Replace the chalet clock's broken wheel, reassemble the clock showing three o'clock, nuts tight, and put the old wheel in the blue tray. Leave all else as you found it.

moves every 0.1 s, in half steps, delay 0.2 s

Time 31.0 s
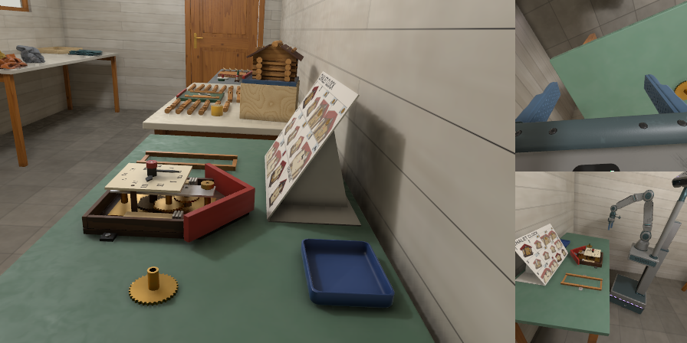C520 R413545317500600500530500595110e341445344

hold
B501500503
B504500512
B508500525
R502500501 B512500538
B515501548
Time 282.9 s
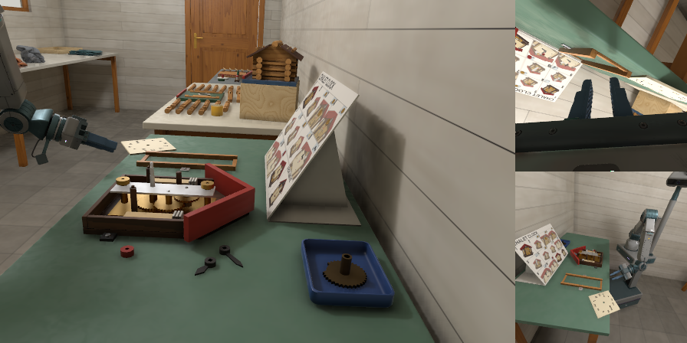C520 R408580501588536532452556568022e359479441

R463522587444470443500
R465524592445474441500
R468528594451482447500
R476530594460488457500
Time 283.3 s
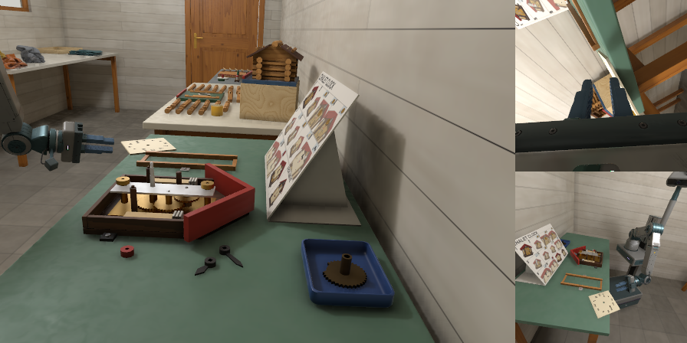C520 R399585521589513543474593525022e346497453

R493522571477492475500
R507514546492496491500
R511504523
R508502507500500500500
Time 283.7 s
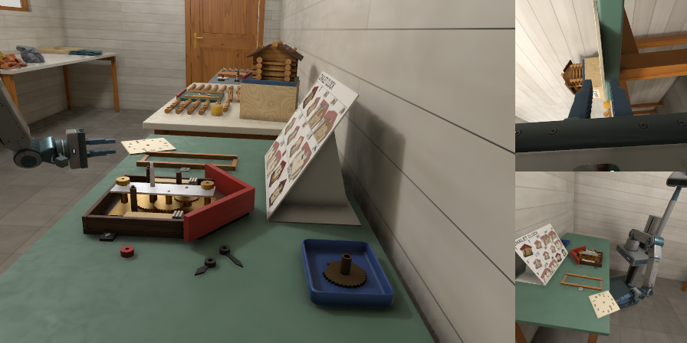C520 R395590538587500549500600500022e339517459

hold
R501500498
hold
hold
R515500508
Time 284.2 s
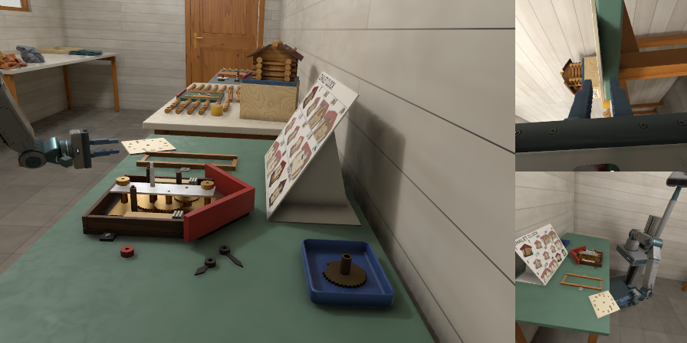C520 R396591540587500549500600500022e340520460

R529500515
R537500519
R532498518
R519498511
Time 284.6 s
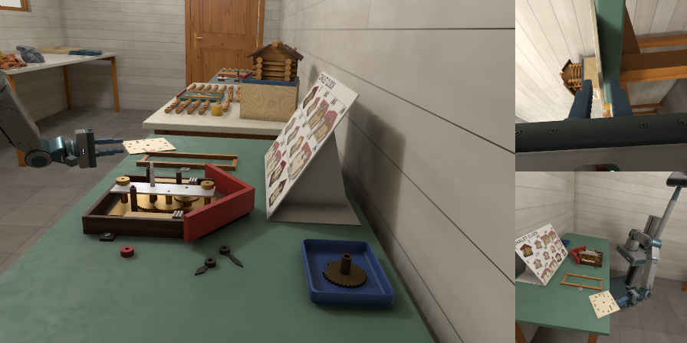C520 R400591542588500548500600500022e342521460

hold
hold
R500500497500500500478
hold
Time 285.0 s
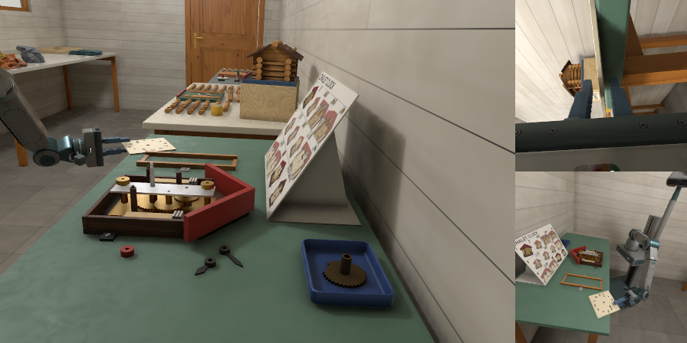C520 R404591544587500548500600500022e344523460

R500500500
hold
hold
hold
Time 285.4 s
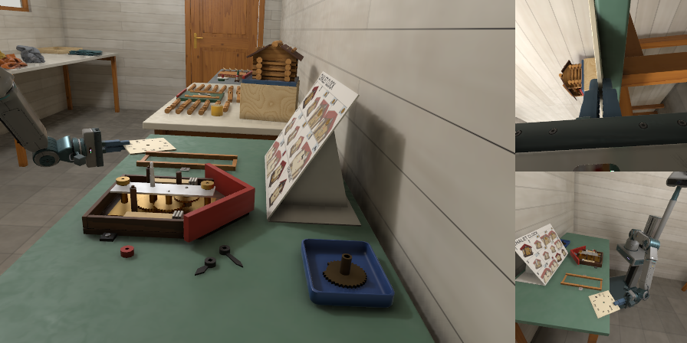C520 R404591544587500548500600500004e344523460

R501482498
R502462491
R510446464500504503500
R522442432500508503500
R533444404499514504500
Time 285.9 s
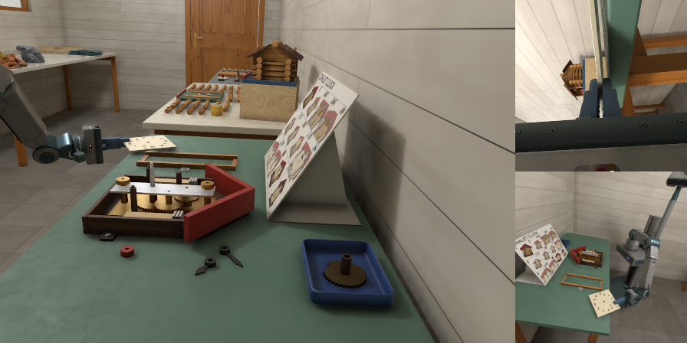C520 R404587544587500549500600500004e344519460

R539448388497518503500
R542454380497522503500
R543462378497522503500
R543466375499522502500
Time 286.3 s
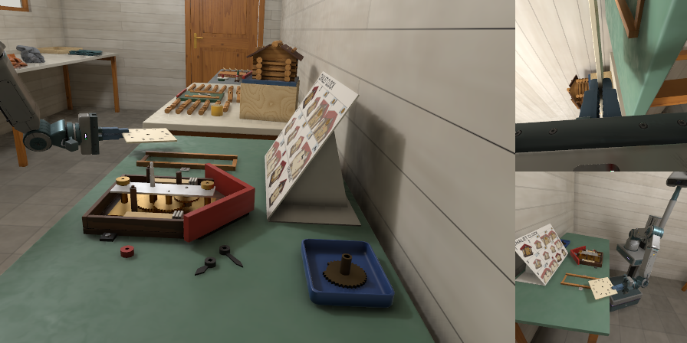C520 R410575525591503541497600499004e345500454

R543468375500522500500
R543470375500522500500
R544470374501522498500
R543472372500522497500
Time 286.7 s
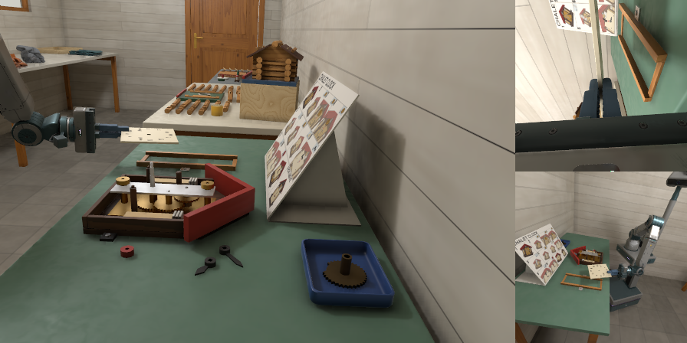C520 R419568499596506527495600498004e348486447

R543476372498522496500
R543478372500520494500
R543480372502520494500
R539488377501518496500
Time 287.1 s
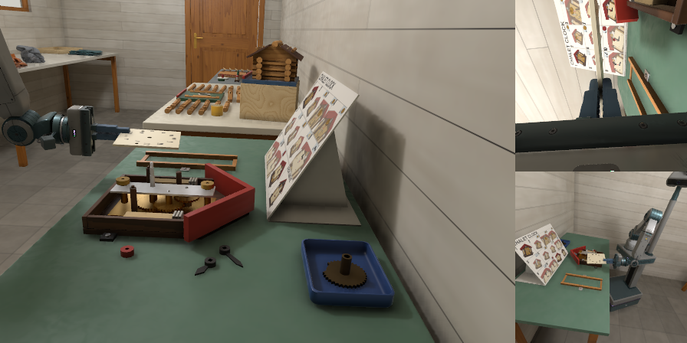C520 R427563475599505514495600499004e352477441

R537494388500514494500
R527508420
R515518452500504497500
R506514478
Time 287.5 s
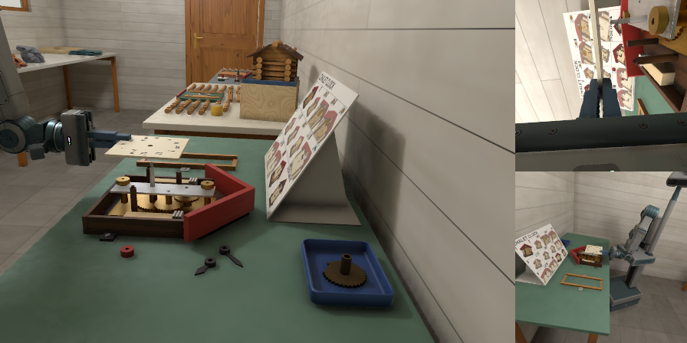C520 R435560448600501501499600500004e358474438

hold
hold
hold
R500512500
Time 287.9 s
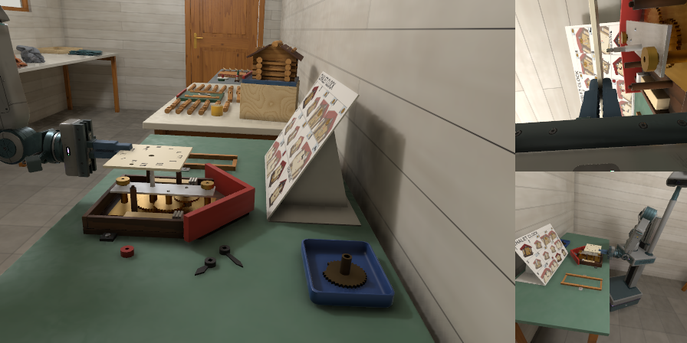C520 R438562439600500498500600500004e361477440

R500522500
R500526500
R501524498
R501514498
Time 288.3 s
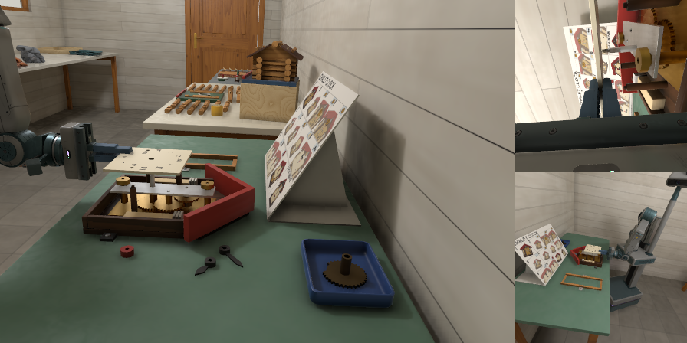C520 R438565439600500498500600500004e361479441

R500506500
hold
hold
R500508500
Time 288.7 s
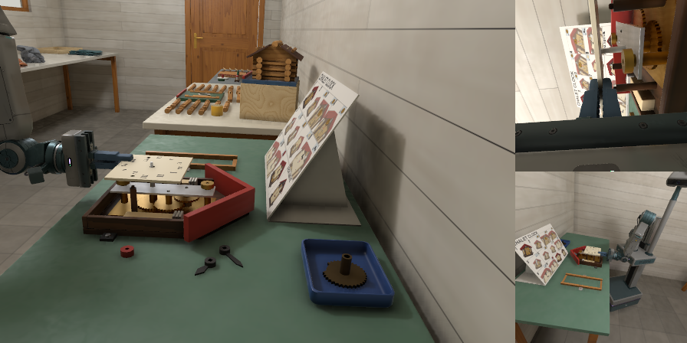C520 R438568439600500498500600500004e362482444

R501518498
R501522498
R500522500
hold
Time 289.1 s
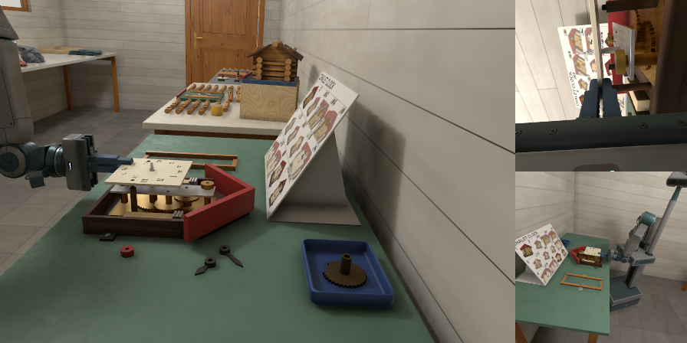C520 R438571439600500498500600500004e362484445

R500506500
hold
hold
R500502500
hold
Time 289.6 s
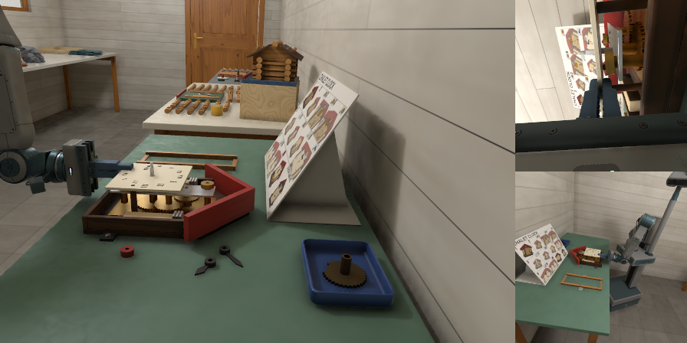C520 R438573439600499499501600500004e363487447

R500504500
hold
R500504500500500503500
hold
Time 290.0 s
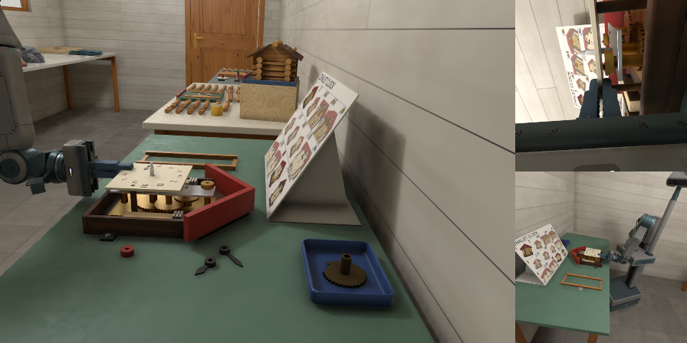C520 R438573439600499498501600500004e363488447

R500504500500500503518
hold
hold
hold
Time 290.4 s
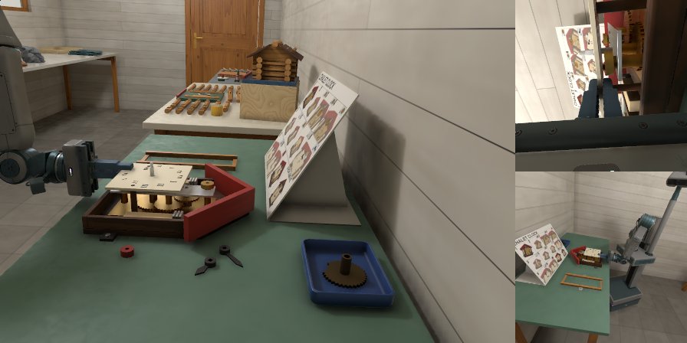C520 R438573439600499499501600500020e363488447

R497498497
R483496498
R467492501
R462486501e470484495
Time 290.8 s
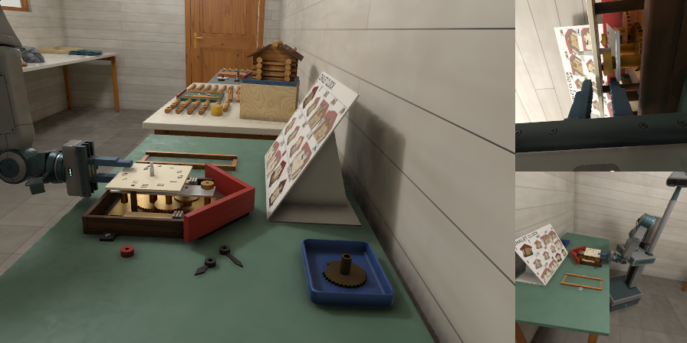C520 R438573439600500498500600500022e363487447

R466476499499502502510e469472486
R481456497495506506500
R498438490492512512500
R525440466489522519500
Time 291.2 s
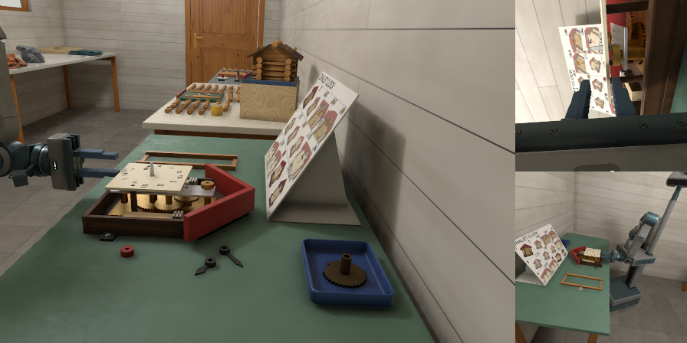C520 R430569439600501498499600499032e357484445

R547452443483528525500
R567470423481530531500
R576484410485530535500
R580500408491528540500
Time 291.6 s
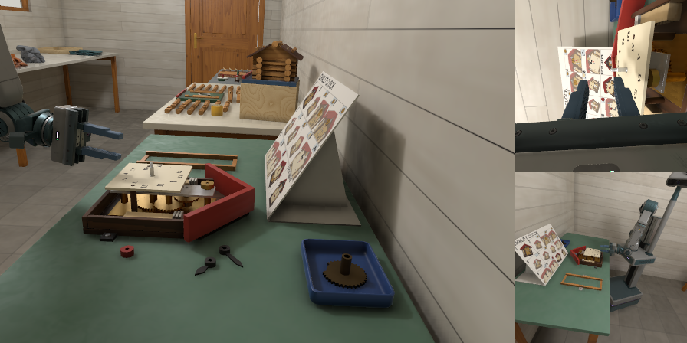C520 R437558430597516480482598490032e360466430

R581510411499524544500
R581518417507520549500
R579524423515516553500
R571530432522512554500
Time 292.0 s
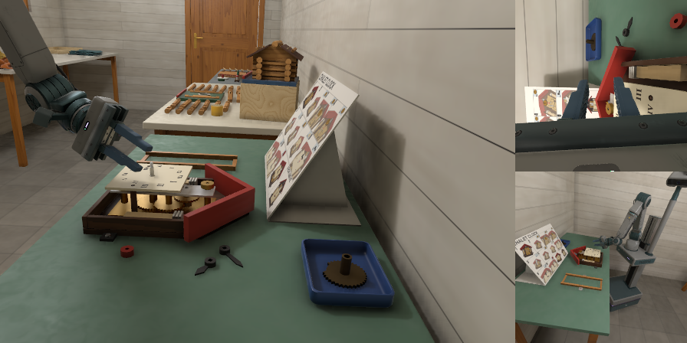C520 R454558411581543461451587492032e370456414

R563532441528510553500
R555530452532508549500
R550528458531506546500e569508427
R546530460531506546500e575518427
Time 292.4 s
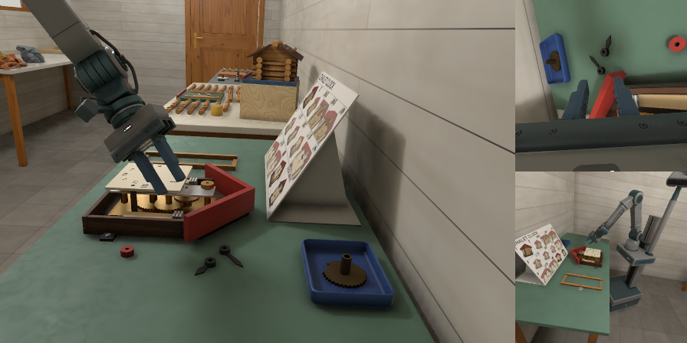C520 R469565396554576464421561512032e382453399

R543534463534506549500e584532425
R542542465537506549500e594546417
R540554466536504544500
R531558471528504535500
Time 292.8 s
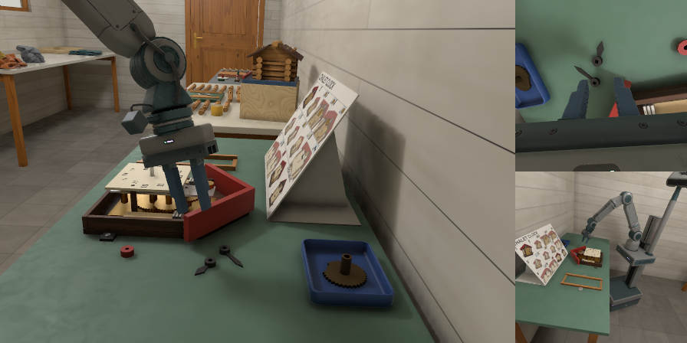C520 R479572388522596484407526527032e399457384

R516552485516502522500
R504536495506500508500
R500518500
hold
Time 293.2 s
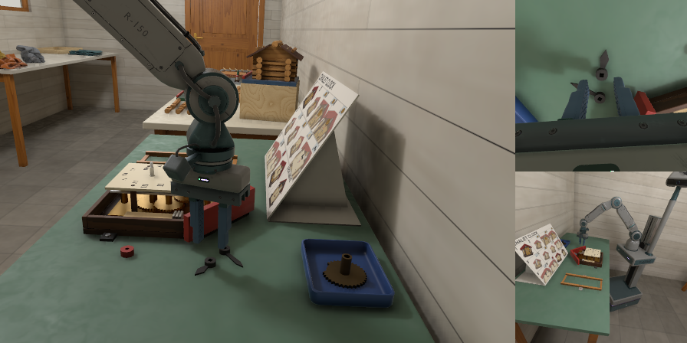C520 R485583383500600500405500531032e416470370

hold
hold
R498514499
R500528500
R500536500499502502500
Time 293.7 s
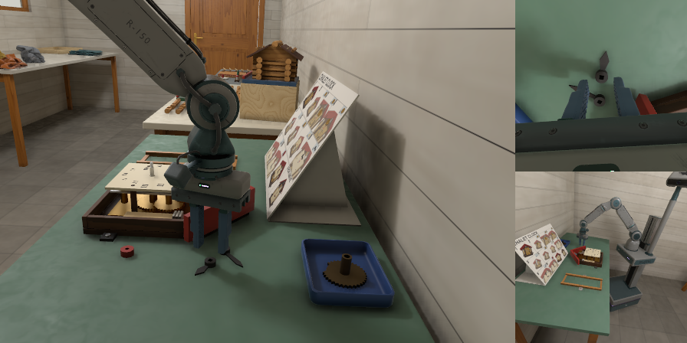C520 R485584383500600500405500531032e417471370

R500534500
R500520500500500500500
hold
hold
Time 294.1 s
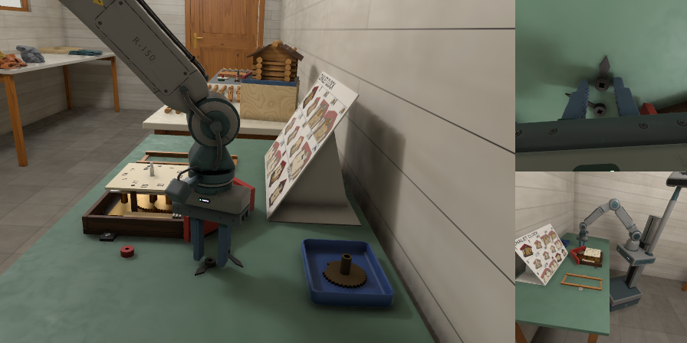C520 R485591383500600500405500532032e420474370

R499500502500500500468
hold
hold
hold
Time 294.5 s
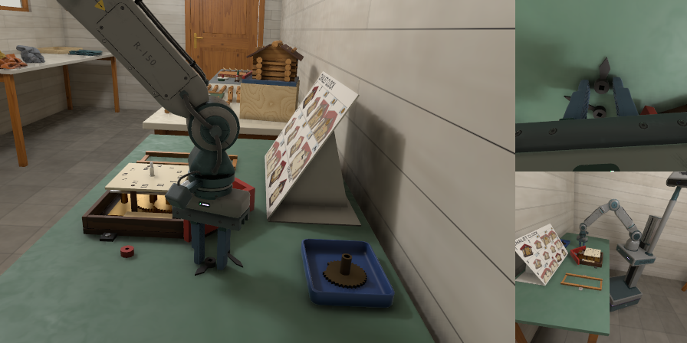C520 R485592383500600500405500532030e421475370

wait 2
R500480500
R496456505500498500500
R484428521500488500500
R470410540500478500500
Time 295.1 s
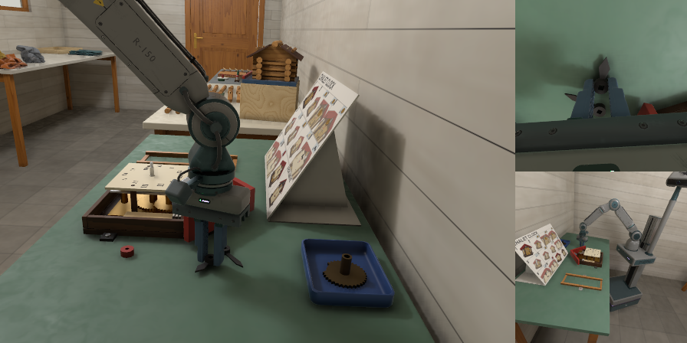C520 R485589383500600500405500532017e420474370

R454408561500472500500
R444418576500468500500
R438432586499466502500
R434446594500466503500
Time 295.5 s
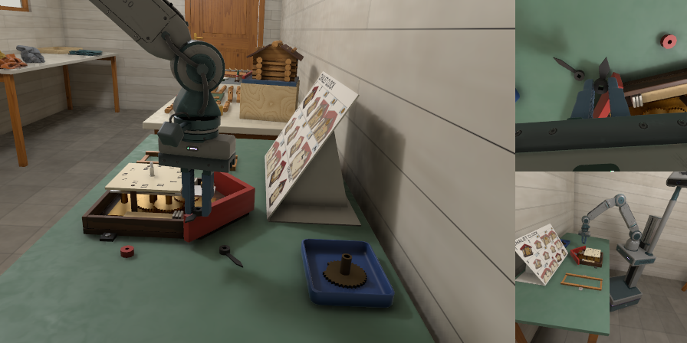C520 R477571393501600500401501515017e410464372

R430462598502468501500
R427474598500468500500
R430488595500470500500
R436500588500476500500
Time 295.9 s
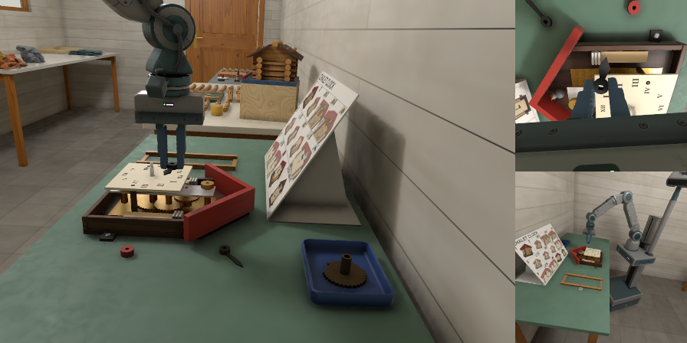C520 R463560413500600500400500490017e398456377

R456514560502486501500
R475520534502494501500
R491516513
hold
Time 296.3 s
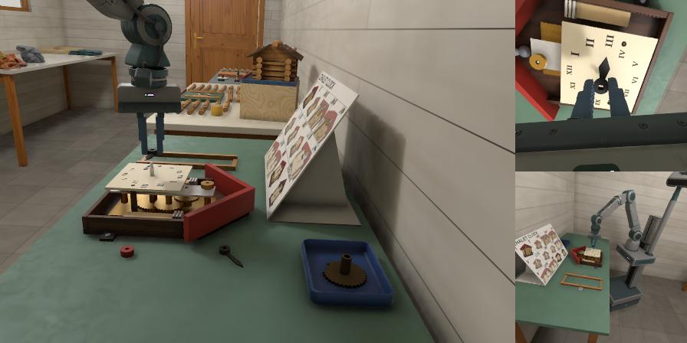C520 R451561429500600500403500475017e394454383

hold
hold
R500512500
R500522500
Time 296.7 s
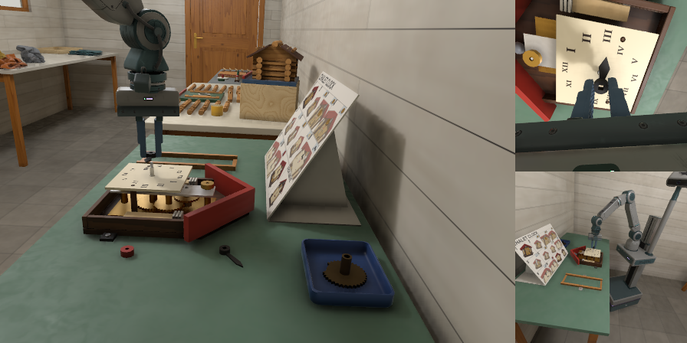C520 R450562430500600500403500475017e394455384

R500526500
R500524500
R500516500
hold
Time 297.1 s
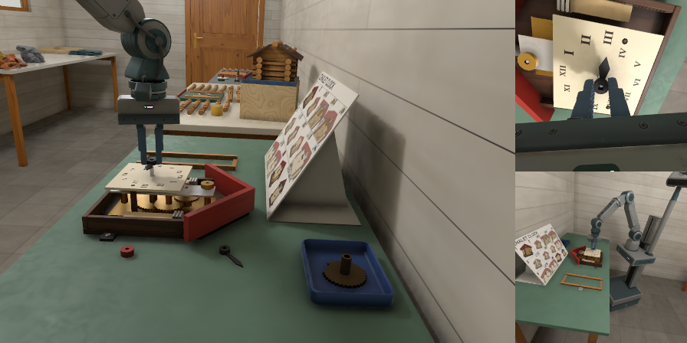C520 R450567430500600500403500475017e396456385

hold
hold
R500508500
R500516500
R500520500
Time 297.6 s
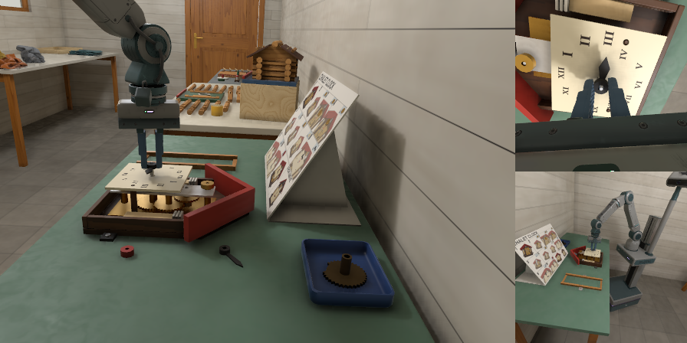C520 R450568430500600500403500475017e397457385

R500518500
R500512500
hold
hold
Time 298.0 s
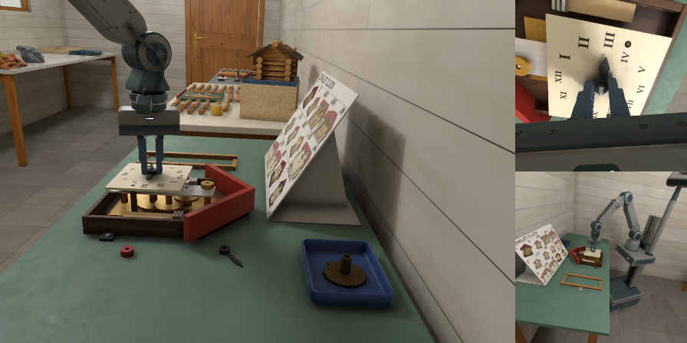C520 R450572430500600500403500475017e399458386

R501502498500500500515
hold
hold
hold
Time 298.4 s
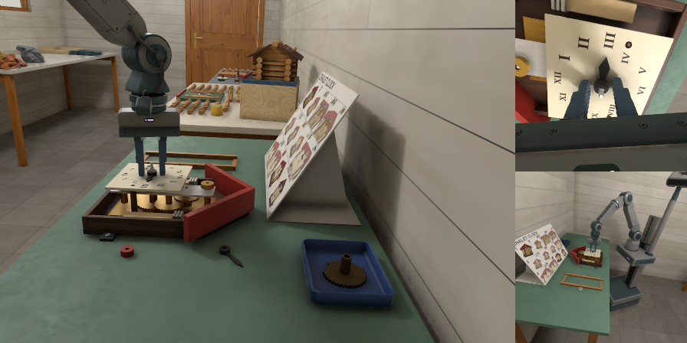C520 R450572430500600500403500475029e399458386

R500490500
R500472500
R501454498
R503442497
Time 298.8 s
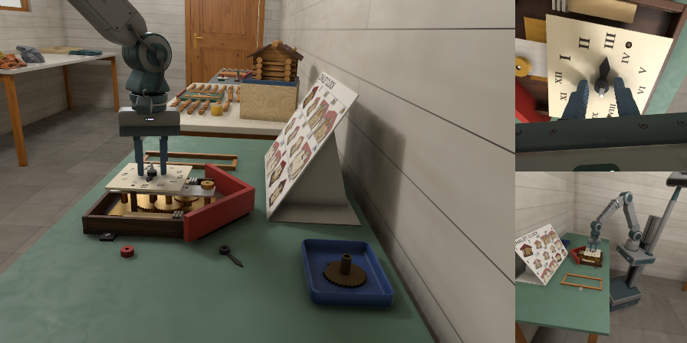C520 R451572430500600500403500475032e399458386

R516448485500498500500
R537466464500496500500
R561488442499494502500
R577506427500492500500
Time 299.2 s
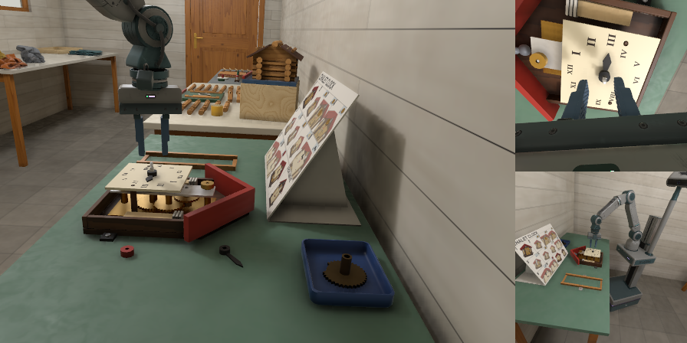C520 R453560428500600500403500474032e394455383

R583518421500492500500
R584528419500492500500
R581540422500492500500
R579550425501492498500
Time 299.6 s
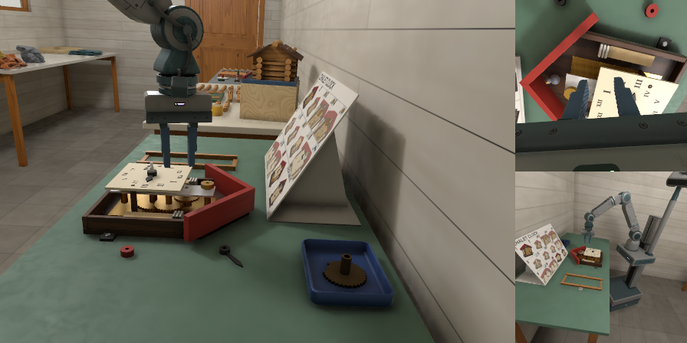C520 R469562412500600500405500469032e401458377

R571562432501492498500
R559574442498492499500
R543572460498494499500
R523556480
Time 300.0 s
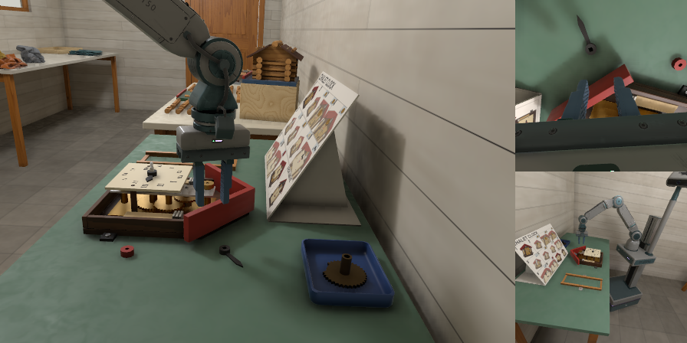C520 R485574397499600500407499463032e414468371

R508532491
R501514498
hold
R500500500
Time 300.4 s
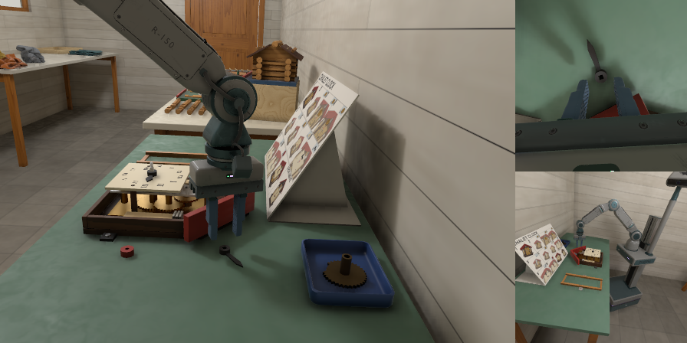C520 R490584392500600500408500461032e422476369

hold
R500506500
R500520500
R500532500
R500536500
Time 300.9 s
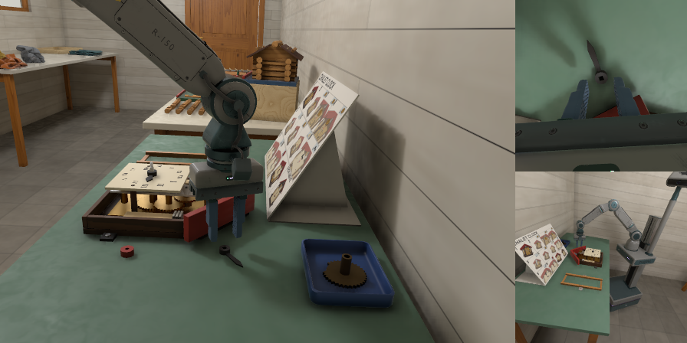C520 R490585392500600500408500461032e422476369

R500526500
R500512500
hold
hold
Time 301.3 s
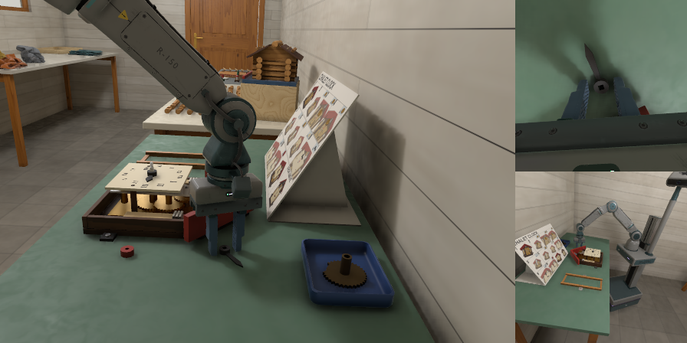C520 R490592392500600500408500461032e424480369

R500500500500500500468
hold
hold
hold
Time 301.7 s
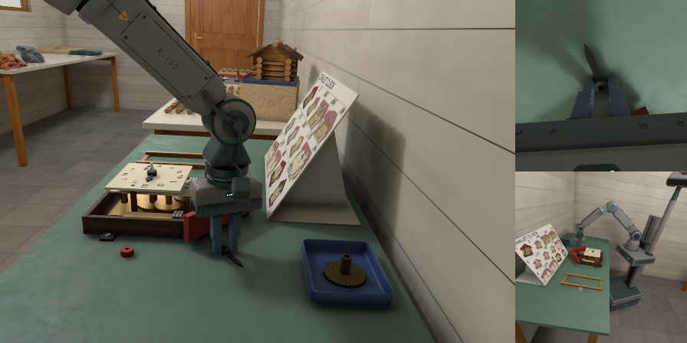C520 R490592392500600500408500461018e424480369

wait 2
R499480502
R496456505500496500500
R485428514500482500500
R472408526500466500500
R455402543500456500500
